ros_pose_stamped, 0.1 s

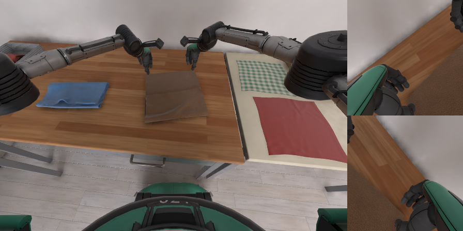R 723 -92 854, -2 2 -100, 95 30 -1, 34, tips 15 22 124, 21 71 125, 4 72 125, -13 72 122, -28 74 109. L 688 125 857, 0 -3 -100, -100 6 0, 34, tips 15 -22 124, 21 -71 125, 4 -71 125, -13 -72 122, -28 -74 110. Base. Head 0 49. Camera 138 0 1266, 55 0 -84, 0 -100 0
right_pose: {position: {x: 0.7229, y: -0.0917, z: 0.8539}, orientation: {x: -0.591, y: -0.807, z: -0.004, w: 0.012}}
right_gripper: {position: 0.0339}
right_thumb: {thumb_x: 0.0151, thumb_y: 0.0223, thumb_z: 0.1245}
right_index: {index_x: 0.0210, index_y: 0.0709, index_z: 0.1253}
right_middle: {middle_x: 0.0042, middle_y: 0.0716, middle_z: 0.1254}
right_ring: {ring_x: -0.0126, ring_y: 0.0721, ring_z: 0.1216}
right_little: {little_x: -0.0278, little_y: 0.0742, little_z: 0.1095}
left_pose: {position: {x: 0.6878, y: 0.1254, z: 0.8571}, orientation: {x: 0.686, y: -0.727, z: 0.009, w: 0.009}}
left_gripper: {position: 0.0338}
left_thumb: {thumb_x: 0.0149, thumb_y: -0.0224, thumb_z: 0.1243}
left_index: {index_x: 0.0212, index_y: -0.0709, index_z: 0.1253}
left_middle: {middle_x: 0.0039, middle_y: -0.0715, middle_z: 0.1253}
left_ring: {ring_x: -0.0129, ring_y: -0.0723, ring_z: 0.1218}
left_little: {little_x: -0.0279, little_y: -0.0744, little_z: 0.1096}
base: {forward: 0.0000, left: 0.0000, turn_left: 0.000}
head: {pan: -0.001, tilt: 0.850}

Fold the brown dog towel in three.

right_pose: {position: {x: 0.7232, y: -0.0916, z: 0.8543}, orientation: {x: -0.590, y: -0.807, z: -0.004, w: 0.012}}
right_gripper: {position: 0.0344}
right_thumb: {thumb_x: 0.0152, thumb_y: 0.0221, thumb_z: 0.1245}
right_index: {index_x: 0.0210, index_y: 0.0705, index_z: 0.1253}
right_middle: {middle_x: 0.0041, middle_y: 0.0714, middle_z: 0.1254}
right_ring: {ring_x: -0.0127, ring_y: 0.0726, ring_z: 0.1216}
right_little: {little_x: -0.0277, little_y: 0.0740, little_z: 0.1095}
left_pose: {position: {x: 0.6876, y: 0.1251, z: 0.8567}, orientation: {x: 0.687, y: -0.727, z: 0.011, w: 0.008}}
left_gripper: {position: 0.0336}
left_thumb: {thumb_x: 0.0151, thumb_y: -0.0223, thumb_z: 0.1244}
left_index: {index_x: 0.0213, index_y: -0.0708, index_z: 0.1253}
left_middle: {middle_x: 0.0038, middle_y: -0.0720, middle_z: 0.1253}
left_ring: {ring_x: -0.0130, ring_y: -0.0722, ring_z: 0.1218}
left_little: {little_x: -0.0278, little_y: -0.0750, little_z: 0.1096}
base: {forward: 0.0000, left: -0.0001, turn_left: 0.000}
head: {pan: -0.003, tilt: 0.848}
